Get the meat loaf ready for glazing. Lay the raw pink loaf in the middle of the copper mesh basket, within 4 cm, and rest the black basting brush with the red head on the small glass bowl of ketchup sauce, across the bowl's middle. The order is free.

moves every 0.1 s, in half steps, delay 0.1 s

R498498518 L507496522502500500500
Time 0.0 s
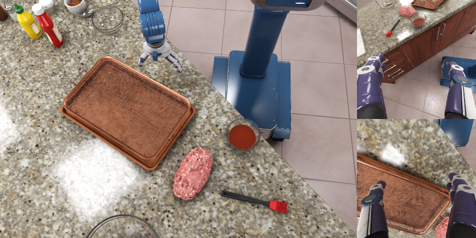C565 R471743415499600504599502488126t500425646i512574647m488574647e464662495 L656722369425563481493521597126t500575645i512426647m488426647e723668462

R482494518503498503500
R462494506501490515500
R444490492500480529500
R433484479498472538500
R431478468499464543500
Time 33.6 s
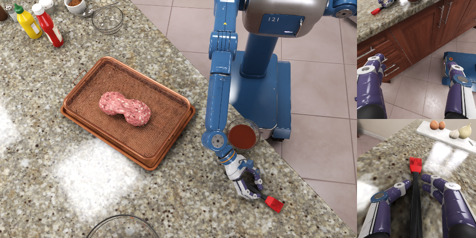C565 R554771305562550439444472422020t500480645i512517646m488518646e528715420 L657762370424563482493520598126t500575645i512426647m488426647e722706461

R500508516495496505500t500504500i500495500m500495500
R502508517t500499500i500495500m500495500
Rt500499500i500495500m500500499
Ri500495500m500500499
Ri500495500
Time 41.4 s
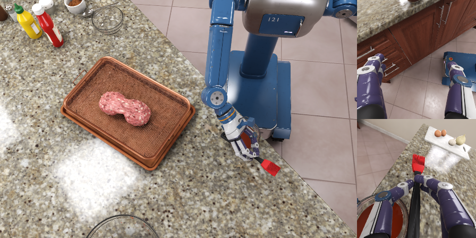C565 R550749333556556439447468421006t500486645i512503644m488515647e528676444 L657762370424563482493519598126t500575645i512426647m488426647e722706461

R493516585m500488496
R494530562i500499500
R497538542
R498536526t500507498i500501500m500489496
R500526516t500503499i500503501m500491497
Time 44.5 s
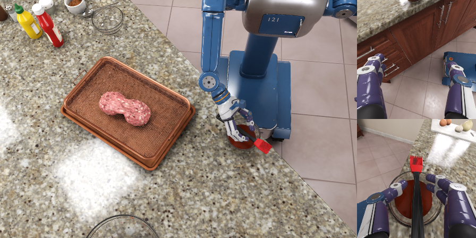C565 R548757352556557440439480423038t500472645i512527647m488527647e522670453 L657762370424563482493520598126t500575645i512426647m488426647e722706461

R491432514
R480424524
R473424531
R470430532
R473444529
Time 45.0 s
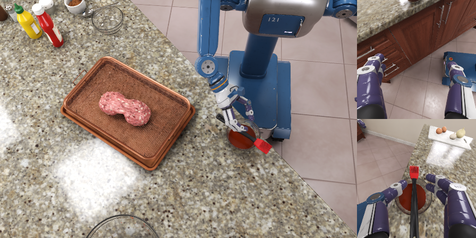C565 R544740356556557440439480423038t500472645i512527647m488527647e518664465 L657762370424563482493520598126t500575645i512426647m488426647e722706461

R480458524
R485470519 L506498518
R491482512
hold
hold
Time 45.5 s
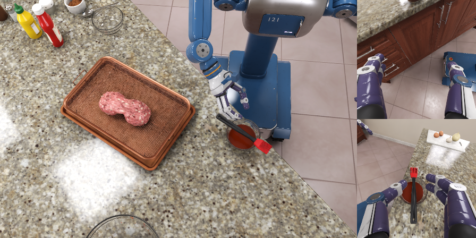C565 R539731361556557440439480423038t500472645i512527647m488527647e513662474 L657762370424563482493520598126t500575645i512426647m488426647e722706461

hold
hold
hold
hold
hold
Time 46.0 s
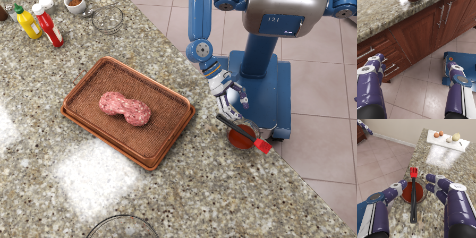C565 R539731361556557440439480423038t500472645i512527647m488527647e513662474 L657762370424563482493520598126t500575645i512426647m488426647e722706461

hold
hold
hold
hold
hold
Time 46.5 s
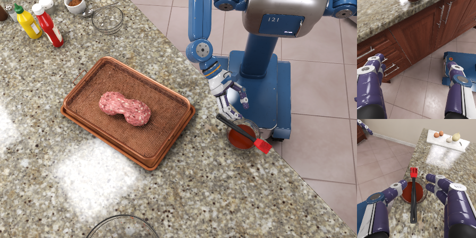C565 R539731361556557440439480423038t500472645i512527647m488527647e513662474 L657762370424563482493520598126t500575645i512426647m488426647e722706461

hold
hold
hold
hold
hold
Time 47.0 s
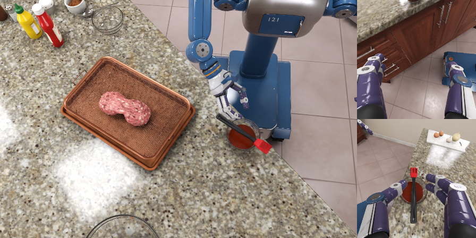C565 R539731361556557440439480423038t500472645i512527647m488527647e513662474 L657762370424563482493520598126t500575645i512426647m488426647e722706461

done
